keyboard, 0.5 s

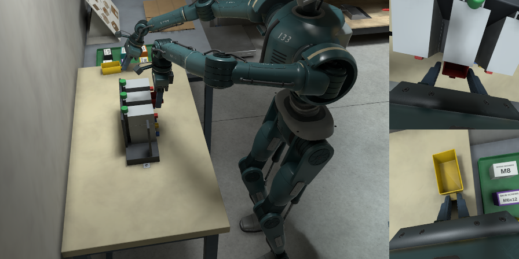R -330 978 1534, -48 86 -14, -28 0 96, 15. L -135 854 1121, -16 99 -3, -17 0 99, 61. Base. Camera 1875, 0 67 74, 100 0 0

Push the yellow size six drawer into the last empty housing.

R> x7 L> d24 f2 w4 k2 j14
